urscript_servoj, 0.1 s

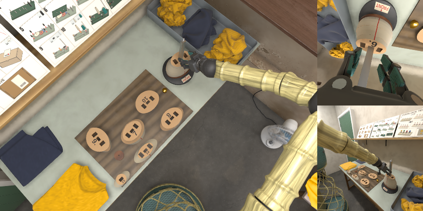R joints 118 60 31 101 54 20 -121, 838 -466 244, 66 11 -74, -18 98 -1, 55. Torso joints 822. Base. Camera 375 -90 1452, 24 -11 -97, -43 -90 -1
servoj([2.0559, 1.0483, 0.5444, 1.7606, 0.9344, 0.3462, -2.1156])
rq_move(130)
set_torso([0.822])
set_base([0.000, 0.000, 0.0000])

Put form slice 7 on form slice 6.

servoj([2.0814, 1.0343, 0.5466, 1.8444, 0.9592, 0.4276, -2.1001])
set_base([0.000, 0.000, 0.0011])
